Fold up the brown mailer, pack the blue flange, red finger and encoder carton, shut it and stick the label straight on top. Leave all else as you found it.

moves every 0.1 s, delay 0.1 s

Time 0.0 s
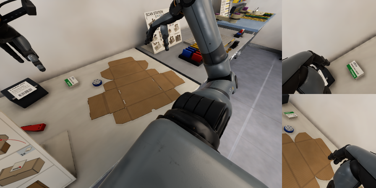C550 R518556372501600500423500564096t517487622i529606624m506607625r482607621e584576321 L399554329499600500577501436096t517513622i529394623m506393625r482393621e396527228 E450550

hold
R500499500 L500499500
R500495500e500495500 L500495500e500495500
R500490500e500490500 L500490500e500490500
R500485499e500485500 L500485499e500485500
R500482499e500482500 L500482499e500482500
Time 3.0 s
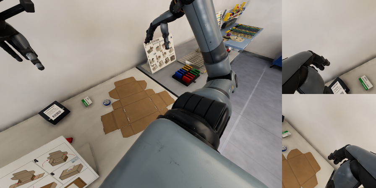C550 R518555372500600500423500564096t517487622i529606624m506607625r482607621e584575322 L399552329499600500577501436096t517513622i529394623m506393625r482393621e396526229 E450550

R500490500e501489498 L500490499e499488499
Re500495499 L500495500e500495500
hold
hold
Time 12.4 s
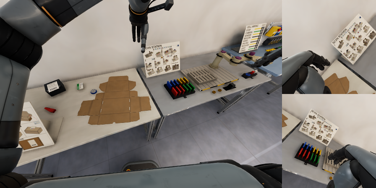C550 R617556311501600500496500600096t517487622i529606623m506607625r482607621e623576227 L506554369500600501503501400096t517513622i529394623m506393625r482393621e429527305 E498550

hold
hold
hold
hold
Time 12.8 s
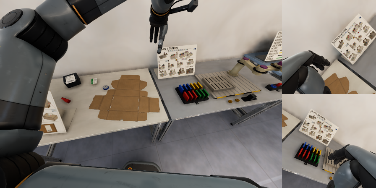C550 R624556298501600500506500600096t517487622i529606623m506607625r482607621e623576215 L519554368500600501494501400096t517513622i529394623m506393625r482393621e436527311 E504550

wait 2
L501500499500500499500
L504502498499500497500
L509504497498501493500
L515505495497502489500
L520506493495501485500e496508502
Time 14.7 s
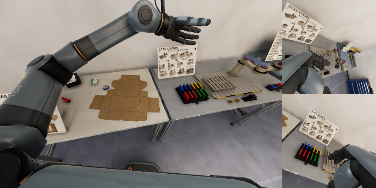C550 R624556298501600500506500600096t517487622i529606623m506607625r482607621e623576215 L552530351595489470469445422096t517513622i529394623m506393625r482393621e423555313 E504550

L449465538455488452500e483534489
L437478547454488451500e484534487
L427493553453487450500e484534485
L419514556452486451500e485534483
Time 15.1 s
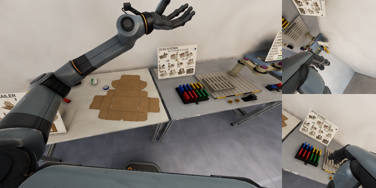C550 R625557298501600500506500600096t517487622i529606623m506607625r482607621e623576215 L530512368562423516435439455096t517513622i529394623m506393625r482393621e416569309 E504550

L414530552454485450500
L411549548454483452500
L412563541455482456500
L420572531457482461500
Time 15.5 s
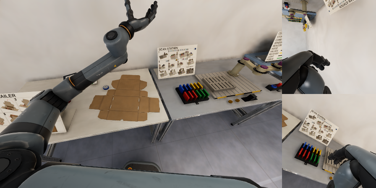C550 R625556298500600500506500600096t517487622i529606623m506607625r482607621e623576215 L491524393495437577409472471096t517513622i529394623m506393625r482393621e409583300 E504550

L431577519459482467500
L441580506460483472500
L449581495461483474500
L451581488463482474500e488509483
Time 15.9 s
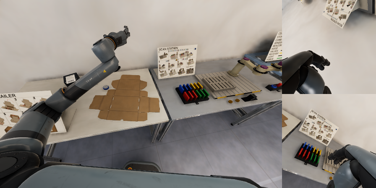C550 R625556298501600500506500600096t517487622i529606623m506607625r482607621e623576215 L459559402456504589410497456096t517513622i529394623m506393625r482393621e402589292 E504550

L447578486465479471500e487507482
L442573484467474468500e488507482
L443565481470472467500e490507482
L450557477474472470500e490506482
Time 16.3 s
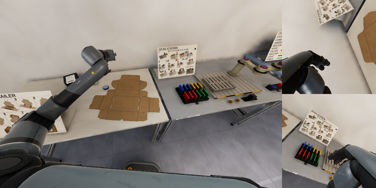C550 R624556298501600500506500600096t517487622i529606623m506607625r482607621e623576215 L435595395449567554429503430096t517513622i529394623m506393625r482393621e397593284 E504550

L459547475478474474500e491504484
L467538476481476478500e492503486
L474529478484479482500e494502489
L480523481487483485500e495502490
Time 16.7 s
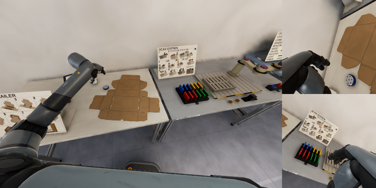C550 R625556298501600500506500600096t517487622i529606623m506607625r482607621e623576215 L417618384471595509463497407096t517513622i529394623m506393625r482393621e393596276 E504550

L485517485490487488500e496501492
L489511489493491492500e497501495
L494506493496495496500e498500497
L498503497498498499500
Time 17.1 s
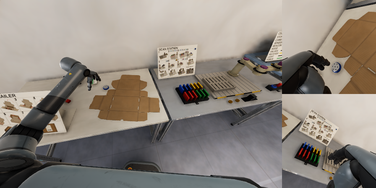C550 R625556298501600500506500600096t517487622i529606623m506607625r482607621e623576215 L411626376489599490481488403096t517513622i529394623m506393625r482393621e391596273 E504550

hold
hold
L501499500500500500500
hold
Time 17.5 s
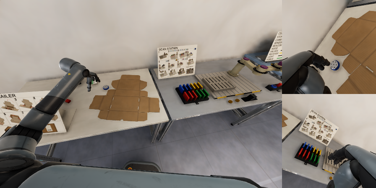C550 R624556298501600500506500600096t517487622i529606623m506607625r482607621e623576215 L410627375491599487483486402096t517513622i529394623m506393625r482393621e391596272 E504550

L500500500m500504500
Lm500524498r501516502
Lm500550481r504543493
Li500501500m500554458r505561466
Lm500533458r503546448
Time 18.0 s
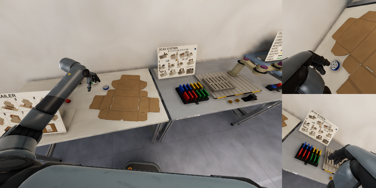C550 R625556298501600500506500600096t517487622i529606623m506607625r482607621e623576215 L410627375491599488483486402088t517513622i529394623m506422620r484414622e391596272 E504550

Lm500512475r501520457
hold
Lm500501495r500500493
hold
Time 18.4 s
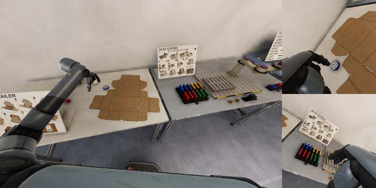C550 R625556298501600500506500600096t517487622i529606623m506607625r482607621e623576215 L410627375491599488483486402071t517513622i529395624m506456579r487460569e391596272 E504550

R494505503 L500501500
R487511508 L500503500
R478520515499499499500 L500506500
R469528522 L500507500
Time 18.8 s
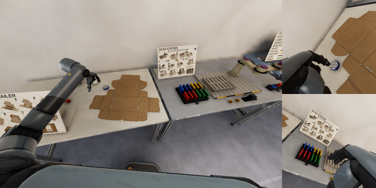C550 R622559300501600500506500600096t517487622i529606623m506607625r482607621e622576215 L410628375491599488483486402071t517513622i529395624m506456575r487460567e391596272 E504550

R463532525499499500500 L500509500
R462533525499499500500 L499509500
R462533525499499499500 L500509500
R462533525499499499500e505483508 L500508500
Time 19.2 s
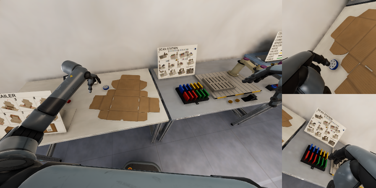C550 R607572310502600497504503600096t517487622i529606623m506607625r482607621e623576215 L410631375491599487483486402071t517513622i529395624m506456575r487460567e391597272 E504550

R461534526e506478511 L500509499
R461534526500499500500e507473515 L500509499
R461533526499498500500 L500509500
R461532526499498500500 L500508501
